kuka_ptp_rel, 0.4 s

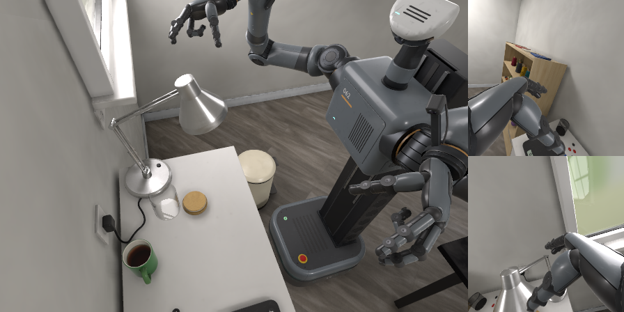R joints 47 59 7 123 68 -88 90, 554 -205 474, 34 74 -57, 92 -38 5, 96, tips 17 -13 122, 29 106 124, 6 107 125, -13 40 67. L joints 121 140 -66 138 -101 85 -69, 390 362 461, 83 -12 -54, -24 -96 -15, 96, tips 17 13 122, 29 -106 123, 6 -107 125, -13 -40 67. Torso joints 632. Camera 656 491 856, -19 -60 -78, -96 27 2

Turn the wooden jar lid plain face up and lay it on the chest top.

R: PTP_REL {A1 -10.04, A2 -1.26, A3 -0.61, A4 5.65, A5 -6.76, A6 2.50, A7 1.53}
L: PTP_REL {A1 -2.62, A2 -7.55, A3 -0.09, A4 -2.52, A5 5.76, A6 5.23, A7 8.18}
